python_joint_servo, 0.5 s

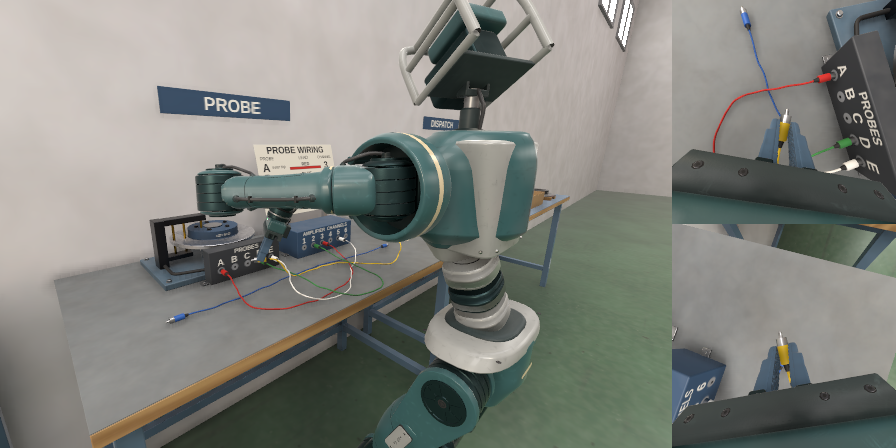R joints 93 63 -100 102 -116 87 -80, 500 -402 139, 23 -37 -90, -85 -52 0, 14. L joints 86 36 -95 100 -115 97 -54, 500 211 110, 21 36 -91, 88 -48 1, 13. Torso joints 434. Base. Camera -268 647 436, 70 -67 -26, -69 -73 1
right.servo_j([1.628, 1.099, -1.745, 1.781, -2.018, 1.513, -1.400])
right.gripper.move(0.014)
left.servo_j([1.495, 0.635, -1.660, 1.753, -2.009, 1.692, -0.944])
left.gripper.move(0.013)
torso.move(0.434)
base.move(0.000, 0.000, 0.000)

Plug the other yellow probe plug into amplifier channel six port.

right.servo_j([1.675, 1.024, -1.697, 1.850, -1.970, 1.477, -1.653])
right.gripper.move(0.000)
left.servo_j([1.608, 0.654, -1.630, 1.791, -1.966, 1.627, -1.316])
left.gripper.move(0.007)
torso.move(0.433)
